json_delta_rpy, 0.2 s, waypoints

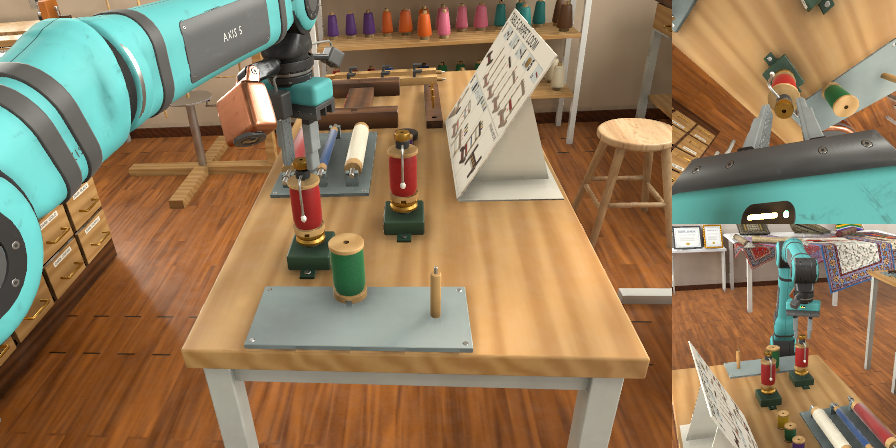R 859 31 179, 0 0 -100, -20 -98 0, 34. Camera 163 -327 512, 79 35 -50, 36 -93 -8

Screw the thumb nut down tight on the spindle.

{"arm": {"position": {"x": -0.3, "y": 0.2, "z": 0.6}, "rotation": {"roll": 0.0, "pitch": 0.0, "yaw": 0.1}, "grip": 0.00}}
